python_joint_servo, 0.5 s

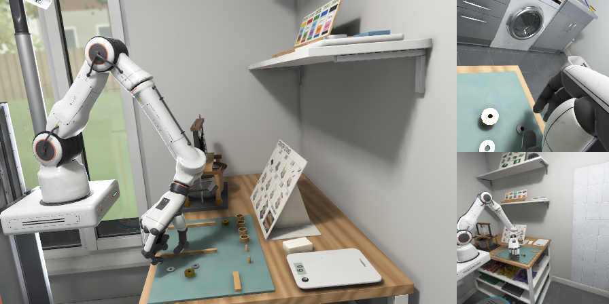R joints 14 33 119 -55 66 134, 417 -217 44, 0 0 -100, -74 -67 0, 20, tips 24 37 155, 24 95 156, 9 62 105, -14 57 94, -30 56 85. Torso joints 586. Base. Camera 589 -1141 554, 3 98 -21, 100 -5 -8
arm.servo_j([0.250, 0.584, 2.071, -0.961, 1.159, 2.338])
arm.gripper.move(0.020)
arm.move_thumb(0.024, 0.037, 0.155)
arm.move_index(0.024, 0.095, 0.156)
arm.move_middle(0.009, 0.062, 0.105)
arm.move_ring(-0.014, 0.057, 0.094)
arm.move_little(-0.030, 0.056, 0.085)
torso.move(0.586)
base.move(0.000, 0.000, 0.000)

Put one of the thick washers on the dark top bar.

arm.servo_j([0.248, 0.667, 2.052, -0.967, 1.098, 2.405])
arm.gripper.move(0.013)
arm.move_thumb(0.024, 0.042, 0.153)
arm.move_index(0.024, 0.091, 0.155)
arm.move_middle(0.009, 0.062, 0.101)
arm.move_ring(-0.014, 0.057, 0.089)
arm.move_little(-0.029, 0.057, 0.080)
